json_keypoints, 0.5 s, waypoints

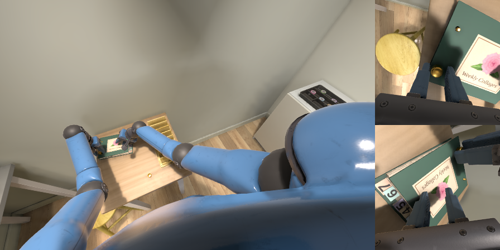R 606 218 850, 25 67 -70, 24 66 71, 31. L 588 346 843, 0 0 -100, 10 -100 0, 30. Base. Camera 94 -26 1620, 52 -20 -83, -36 -93 0
{"right": {"points": [575.9, 137.5, 933.6, 599.8, 201.2, 831.6, 612.0, 234.4, 867.7]}, "left": {"points": [587.9, 345.7, 962.5, 590.9, 321.2, 842.5, 586.0, 371.1, 842.6]}, "base": [0.0, 0.0, 0.000]}

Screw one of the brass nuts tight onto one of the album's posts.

{"right": {"points": [573.7, 137.1, 925.0, 596.2, 199.0, 821.4, 609.1, 233.4, 857.7]}, "left": {"points": [589.3, 347.2, 960.5, 588.2, 337.9, 840.5, 590.1, 358.0, 840.6]}, "base": [-0.2, 0.1, 0.000]}
